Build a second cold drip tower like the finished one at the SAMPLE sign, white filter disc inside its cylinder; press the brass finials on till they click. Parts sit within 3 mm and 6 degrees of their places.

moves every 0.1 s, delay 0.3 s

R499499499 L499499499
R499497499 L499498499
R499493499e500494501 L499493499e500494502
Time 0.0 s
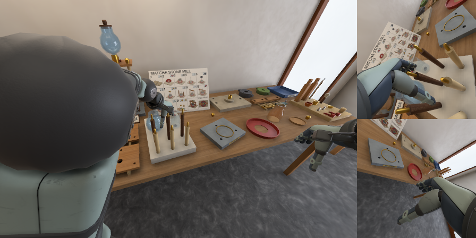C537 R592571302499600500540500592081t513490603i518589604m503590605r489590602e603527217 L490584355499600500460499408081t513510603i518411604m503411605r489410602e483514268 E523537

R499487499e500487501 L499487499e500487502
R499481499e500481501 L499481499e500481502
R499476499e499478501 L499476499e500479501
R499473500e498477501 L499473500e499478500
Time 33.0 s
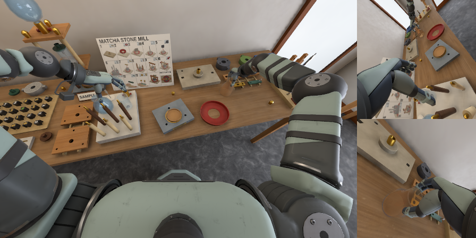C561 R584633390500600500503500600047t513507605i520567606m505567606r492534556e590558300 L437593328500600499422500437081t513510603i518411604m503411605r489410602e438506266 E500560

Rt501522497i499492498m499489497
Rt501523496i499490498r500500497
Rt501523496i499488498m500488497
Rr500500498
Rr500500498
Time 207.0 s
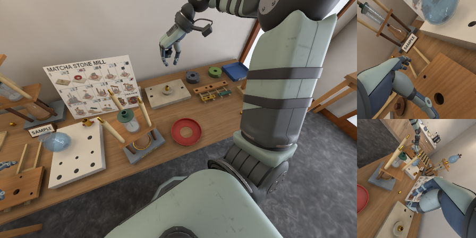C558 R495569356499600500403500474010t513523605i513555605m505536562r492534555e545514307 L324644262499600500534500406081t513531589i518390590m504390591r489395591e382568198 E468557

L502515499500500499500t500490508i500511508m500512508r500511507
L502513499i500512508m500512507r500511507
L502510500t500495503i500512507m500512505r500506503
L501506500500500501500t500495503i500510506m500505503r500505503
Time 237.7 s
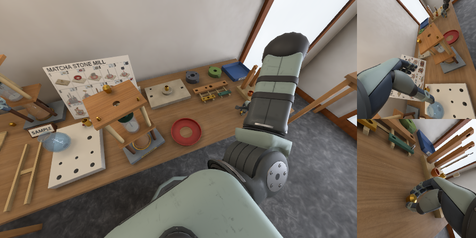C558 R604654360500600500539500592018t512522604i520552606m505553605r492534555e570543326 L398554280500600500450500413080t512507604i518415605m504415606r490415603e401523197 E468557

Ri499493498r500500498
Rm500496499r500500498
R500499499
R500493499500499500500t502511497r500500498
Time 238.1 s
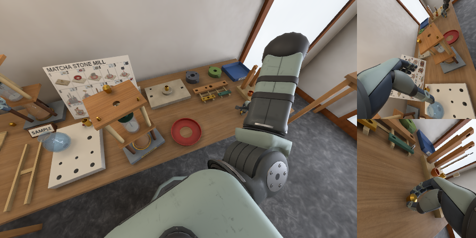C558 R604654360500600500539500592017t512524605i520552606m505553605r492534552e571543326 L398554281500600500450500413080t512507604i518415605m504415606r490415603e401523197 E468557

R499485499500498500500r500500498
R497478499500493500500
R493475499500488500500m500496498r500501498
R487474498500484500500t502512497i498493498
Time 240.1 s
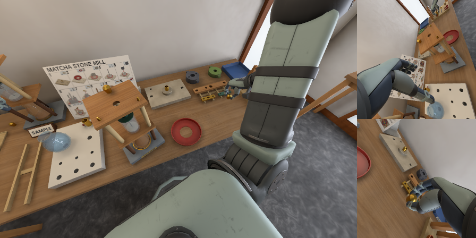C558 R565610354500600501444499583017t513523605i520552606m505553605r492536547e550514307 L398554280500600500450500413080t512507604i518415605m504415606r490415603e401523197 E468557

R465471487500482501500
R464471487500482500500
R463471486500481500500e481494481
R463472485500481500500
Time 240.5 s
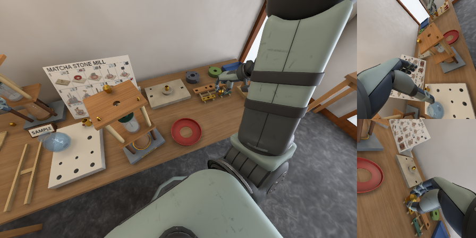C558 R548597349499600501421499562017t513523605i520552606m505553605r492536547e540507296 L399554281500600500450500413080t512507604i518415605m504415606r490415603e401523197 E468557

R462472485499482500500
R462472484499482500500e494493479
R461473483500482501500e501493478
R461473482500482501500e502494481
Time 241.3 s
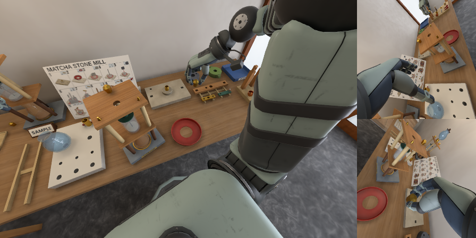C558 R516574337499600500401499515017t513523605i520552606m505553605r492536547e533502280 L399554280500600500450500413080t512507604i518415605m504415606r490415603e402523198 E468557

R459479479500481501500e496501503
R460481478499481501500e501501506
R462484478499482500500e507501511
R464487479500482500500e509502514
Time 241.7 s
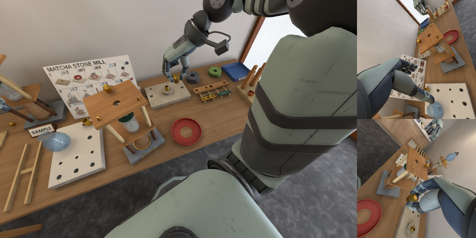C558 R498563329500600500401500488017t513523605i520552606m505553605r492536547e532502276 L398554281500600500450500413080t512507604i518415605m504415606r490415603e402523198 E468557

R467492481500483501500e507503518
R473498484500485501500e503504518
R480503488500487501500e499505516
R488507492500490501500e498505514
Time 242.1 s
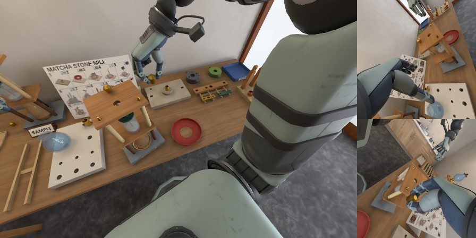C558 R481557320500600500408500461017t513523605i520552606m505553605r492536547e534502279 L399554280500600500450500413080t512507604i518415605m504415606r490415603e402523198 E468557

R494510495500492501500e499504512
R498512497500494501500e497503507
R501511498
hold
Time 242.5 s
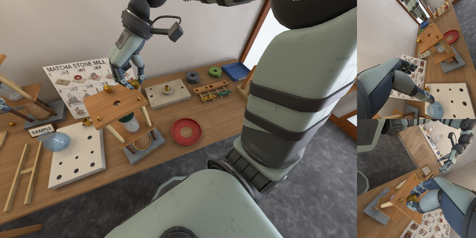C558 R472557314500600500417499444017t513523605i520552606m505553605r492536547e535504286 L399554280500600500450500413080t512507604i518415605m504415606r490415603e402523197 E468557

R501501499500500500500t503513497i499493498
hold
hold
hold
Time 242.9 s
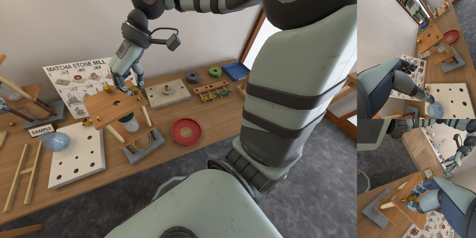C558 R470562314499600499420499439017t513523605i520552606m505553605r492536547e533504287 L399554280500600500450500413080t512507604i518415605m504415606r490415603e402523197 E468557

hold
R502500499
R503500499
R503500500t500513496
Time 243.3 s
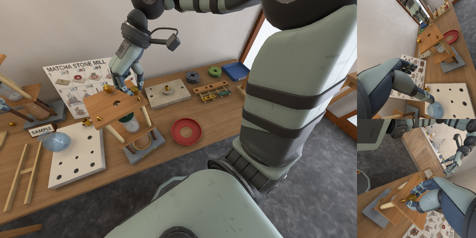C558 R470562314499600499420499439016t514524605i520552606m505553605r492536547e533504287 L399554280500600500450500413080t512507604i518415605m504415606r490415603e402523197 E468557

hold
hold
hold
Rt501510497i499493498m499496498
Rt501508498i499494498m499497498
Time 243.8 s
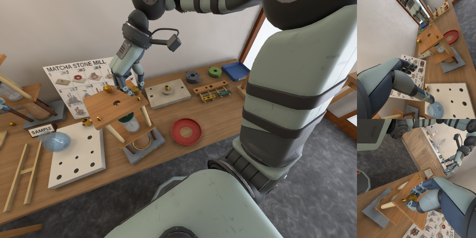C558 R471562314499600499420499439016t513524605i520552606m505553605r492536547e533504287 L399554280500600500450500413080t512507604i518415605m504415606r490415603e402523197 E468557

hold
Rm500497499
hold
R502500499499500500500
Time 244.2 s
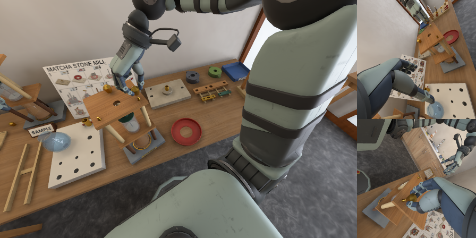C558 R471562314499600499420499439016t513524605i520552606m505553605r492536547e533504287 L399554280500600500450500413080t512507604i518415605m504415606r490415603e402523197 E468557

R501502499498500500500
R501503499498500500500e504502509
R500504499497500500500e506503510
R501505499e503503509
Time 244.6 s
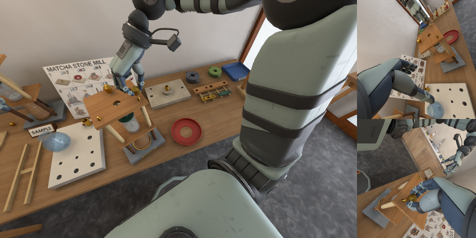C558 R471562314499600499420499439017t513524605i520552606m505553605r492536547e534504287 L399554280500600500450500413080t512507604i518415605m504415606r490415603e402523197 E468557

R501506500e499502505
R501506499e497501502
R502506499500500500500e496501501
R502506499t501510498r500500501
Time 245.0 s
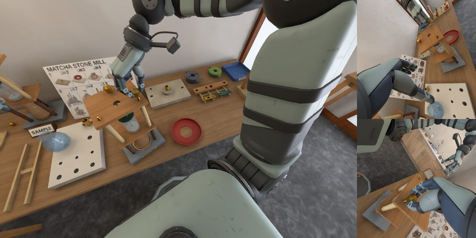C558 R470564313499600495421496439017t513524605i520552606m505553605r492536547e535505290 L399554280500600500450500413080t512507604i518415605m504415606r490415603e402523197 E468557

R502507499t501511497i499493498m500496498
R502506499t502512497r500501500
Rt502513497m500495498
hold
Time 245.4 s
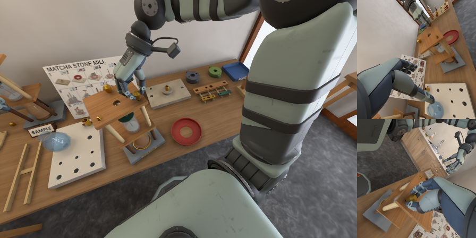C558 R471567313499600495421497439017t513524605i520552606m505553605r492536547e534505289 L399554280500600500450500413080t512507604i518415605m504415606r490415603e402523197 E468557

R501501500i498492498
R501501500
hold
hold
Rt501507498i499495498m500497499
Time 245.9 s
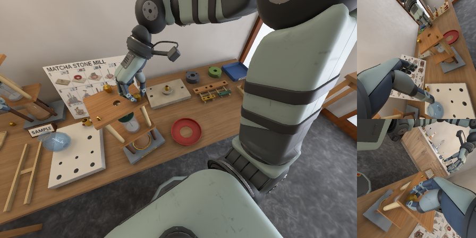C558 R471568313499600495421497439016t513524605i520553606m505553605r492537547e533505289 L399554280500600500450500413080t512507604i518415605m504415606r490415603e402523198 E468557

Rt500501500i500499500m500499500
R501500499t500499500i500501500m500501500
R501499499
R502494500t500499500i500501500m500501500
R502488500i500502500m500502500
R503482499t500496500i500505500m500505500
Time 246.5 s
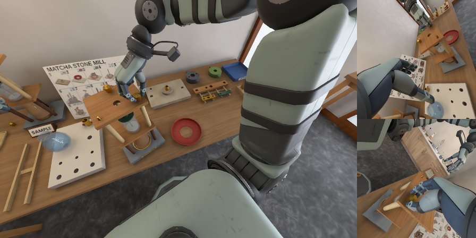C558 R470568313499600495421497439018t513523605i521553606m505554605r492537547e533505289 L399554280500600500450500413080t512507604i518415605m504415606r490415603e402523198 E468557

R505479498t500493499i499509499m500508500r500498504
R512480497r500497505
R519482496t500497499i500504499r500498505
R520482496t500499500i500501500r500499505
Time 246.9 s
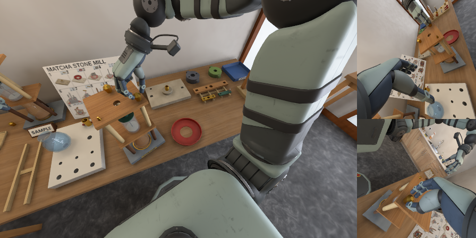C558 R471564313499600495421497439022t513521605i521556606m505556605r492537547e536505290 L399554280500600500450500413080t512507604i518415605m504415606r490415603e402523197 E468557

R516481497
R504482499r500500503
R493487501
R485496502e496505514
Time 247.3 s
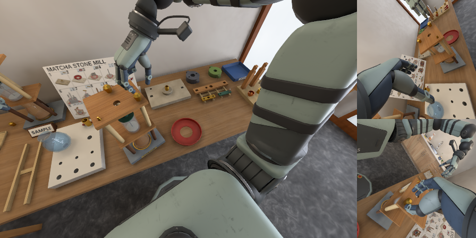C558 R477555312499600495421496439035t513516604i520563605m505563605r492534553e544504289 L399554280500600500450500413080t512507604i518415605m504415606r490415603e402523198 E468557

R483504503
R488508502
R495509500
R500505499
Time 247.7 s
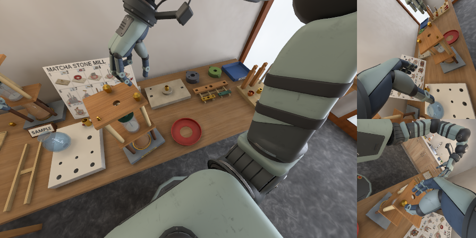C558 R474551313500600495421496439035t513516604i520563605m505563605r492534555e543506293 L399554281500600500450500413080t512507604i518415605m504415606r490415603e402523197 E468557

hold
hold
R501500500
hold
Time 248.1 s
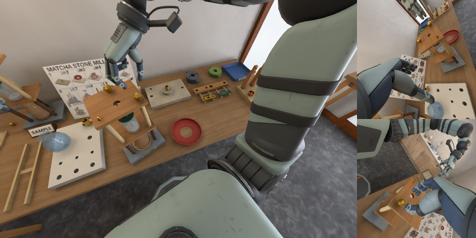C558 R471554313500600495421496439035t513516604i520563605m505563605r492534555e541506293 L399554280500600500450500413080t512507604i518415605m504415606r490415603e402523197 E468557

hold
B500502498
B499507493
B498514485
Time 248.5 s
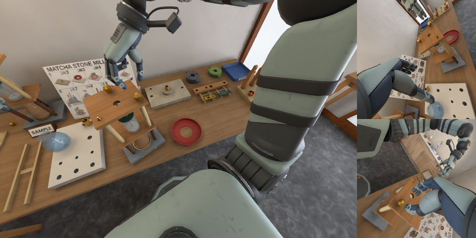C558 R471554313499600495421496439035t513516604i520563605m505563605r492534555e541506293 L399554280500600500450500413080t512507604i518415605m504415606r490415603e402523197 E468557

B497522477
B496530470
B496537463
B496543457
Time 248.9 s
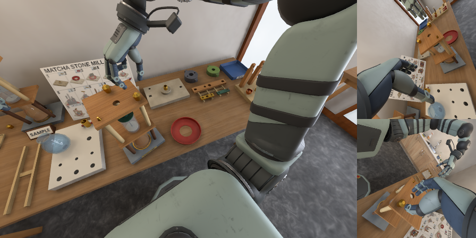C558 R471554313499600495421496439035t513516604i520563605m505563605r492534555e541506293 L398554280499600500450499413080t512507604i518415605m504415606r490415603e402523196 E468557

B495548451
B494554445
B495558440
B495561437
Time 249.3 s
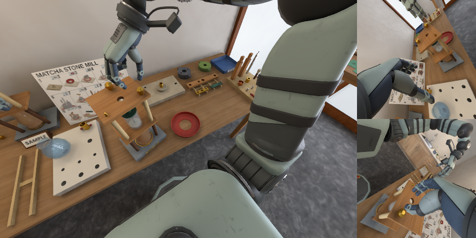C558 R471554313499600495421496439035t513516604i520563605m505563605r492534555e541506293 L398554280500600500450500413080t512507604i518415605m504415606r490415603e401523197 E468557

B495564435
B494566433
B494566433
B494566433
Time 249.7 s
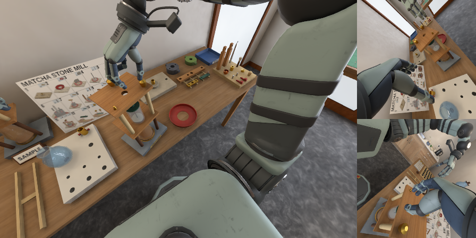C558 R471554313499600495421496439035t513516604i520563605m505563605r492534555e542506296 L398554281500600500450500413080t512507604i518415605m504415606r490415603e405523197 E468557

B495564434
B495563436
B495560439
B495556443
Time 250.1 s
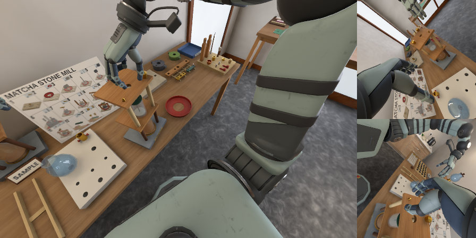C557 R471554314499600495421496439035t513516604i520563605m505563605r492534555e542506297 L398554281500600500450500413080t512507604i518415605m504415606r490415603e405523198 E468557

B495551447
B495546453
L503499500500500501500 B496540459
B496533465
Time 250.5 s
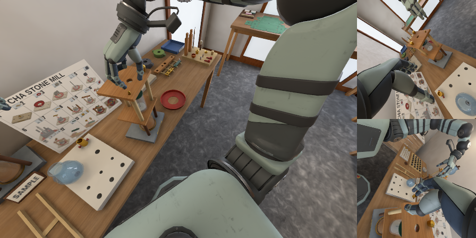C557 R471554314500600495421497439035t513516604i520563605m505563605r492534555e542506296 L399554281500600500450500413080t512507604i518415605m504415606r490415603e405523198 E468557

B497527472
B497519480
B498512488
hold
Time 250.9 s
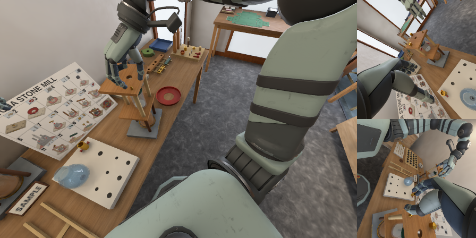C557 R471554314500600495421497439035t513516604i520563605m505563605r492534555e542506295 L399554281499600500450499413080t512507604i518415605m504415606r490415603e404523198 E468557

hold
hold
hold
hold
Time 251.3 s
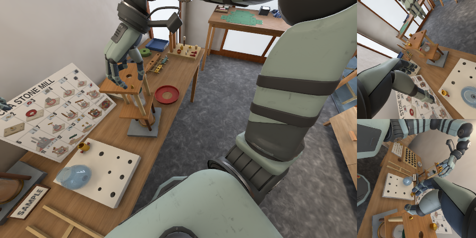C557 R471554314499600495421497439035t513516604i520563605m505563605r492534555e542506294 L399554281499600500450499413080t512507604i518415605m504415606r490415603e402523198 E468557

hold
L501499499
hold
hold
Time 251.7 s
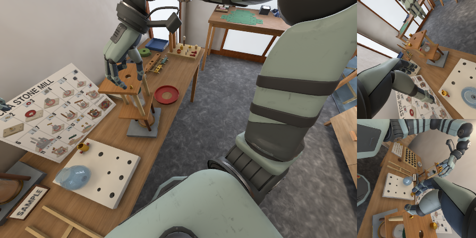C558 R471554313499600495421496439035t513516604i520563605m505563605r492534555e541506293 L399554280499600500450499413080t512507604i518415605m504415606r490415603e402523197 E468557

hold
E503499
E521494
E551486
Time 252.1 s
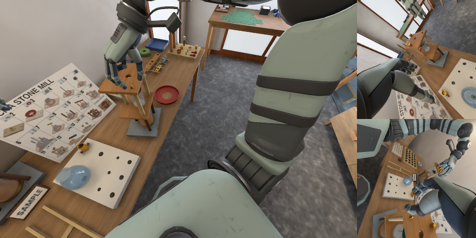C558 R471554313499600495421496439035t513516604i520563605m505563605r492534555e541506293 L399554280499600500450499413080t512507604i518415605m504415606r490415603e402523197 E468557

E582478
E601473
E599473
E576479
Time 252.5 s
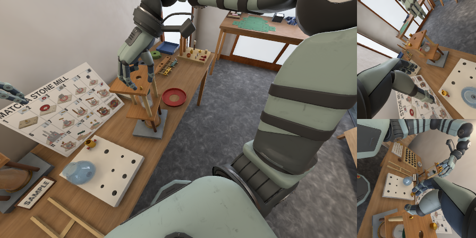C555 R485555317499600495411496454035t513516604i520563605m505563605r492534555e551507285 L408555297499600500436499423080t512507604i518415605m504415606r490415603e398524214 E478555

hold
hold
hold
hold
